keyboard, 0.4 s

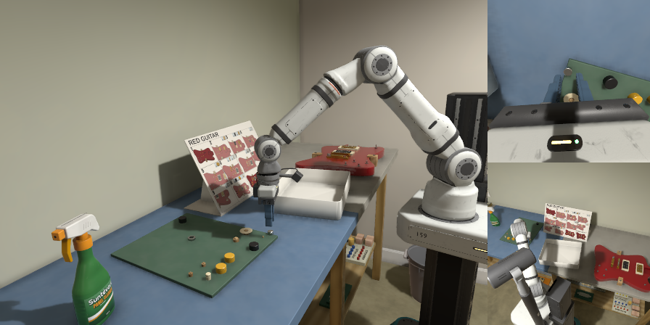R 56 441 931, 0 100 0, -22 0 -98, 26. Base. Camera 501, -1 26 96, 100 5 0

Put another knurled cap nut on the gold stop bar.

> f12
